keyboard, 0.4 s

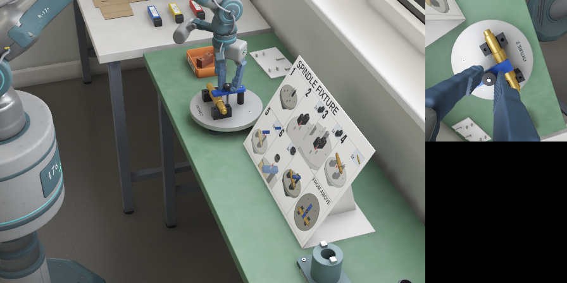R 29 1122 1697, -1 100 -1, -89 -1 47, 25. Base. Camera 1235, 0 62 79, 100 0 0

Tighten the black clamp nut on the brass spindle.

> d9 w6 e51 x25
